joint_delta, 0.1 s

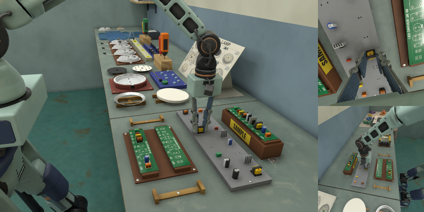R joints -27 57 -30 86 36 46 70, 589 68 42, 0 0 -100, -100 -4 0, 24. Torso joints 400. Base. Camera 305 -591 467, 18 88 -45, 98 -20 0

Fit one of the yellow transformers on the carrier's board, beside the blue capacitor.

R495477494514491508495492 B500500500
